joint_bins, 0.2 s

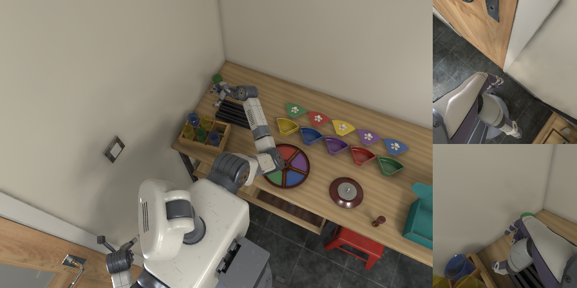R joints -12 33 48 87 68 -59 15, 435 -619 142, 52 48 -70, 68 -74 -1, 45, tips 15 6 124, 15 88 126, 7 44 74, -10 41 66, -22 40 59. L joints -6 33 -26 135 22 -92 122, 355 129 96, 12 -71 -70, -34 -69 64, 96, tips 15 12 123, 21 -106 124, 4 -106 125, -13 -107 122, -28 -104 102. Torso joints 850. Base. Camera -182 72 1430, 32 -33 -89, -84 -53 -10

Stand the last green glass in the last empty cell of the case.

142 138 127 103 118 139 133 119 128 128 128 128 128 128 128 128 128 128 127 128 128 128 128 128 128 128 128 128 128 128 255 128 128 128 128 128 128 128 128 128 128 128 128 128 128 128 128 128 128 128
